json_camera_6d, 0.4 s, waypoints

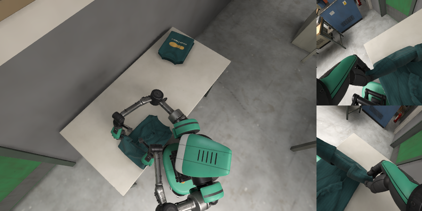R -254 214 1252, 23 23 95, -58 81 -6, 2, tips 16 39 124, 22 56 126, 4 56 125, -13 49 122, -28 51 109. L -78 351 1195, 5 13 99, 58 -81 8, 0, tips 13 -38 125, 17 -53 126, 3 -51 125, -12 -46 122, -28 -49 109. Base. Camera 2248, 0 -40 -92
{"right": {"position": [-0.254, 0.214, 1.252], "rotation": [0.785, 0.532, -0.319, -0.577, 0.815, -0.060], "gripper": 0.002, "thumb": [0.016, 0.039, 0.124], "index": [0.022, 0.056, 0.126], "middle": [0.004, 0.056, 0.125], "ring": [-0.013, 0.049, 0.122], "little": [-0.028, 0.051, 0.109]}, "left": {"position": [-0.078, 0.351, 1.195], "rotation": [-0.811, -0.574, 0.112, 0.583, -0.809, 0.076], "gripper": 0.000, "thumb": [0.013, -0.038, 0.125], "index": [0.017, -0.053, 0.126], "middle": [0.003, -0.051, 0.125], "ring": [-0.012, -0.046, 0.122], "little": [-0.028, -0.049, 0.109]}, "base": [0.000, 0.000, 0.000]}

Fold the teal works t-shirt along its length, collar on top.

{"right": {"position": [-0.254, 0.215, 1.252], "rotation": [0.785, 0.532, -0.318, -0.576, 0.815, -0.059], "gripper": 0.000, "thumb": [0.017, 0.059, 0.116], "index": [0.021, 0.043, 0.121], "middle": [0.005, 0.049, 0.122], "ring": [-0.013, 0.049, 0.122], "little": [-0.028, 0.051, 0.109]}, "left": {"position": [-0.078, 0.352, 1.194], "rotation": [-0.811, -0.574, 0.111, 0.583, -0.809, 0.075], "gripper": 0.000, "thumb": [0.018, -0.064, 0.115], "index": [0.019, -0.036, 0.119], "middle": [0.004, -0.044, 0.122], "ring": [-0.012, -0.046, 0.122], "little": [-0.028, -0.050, 0.109]}, "base": [-0.070, -0.048, 0.000]}
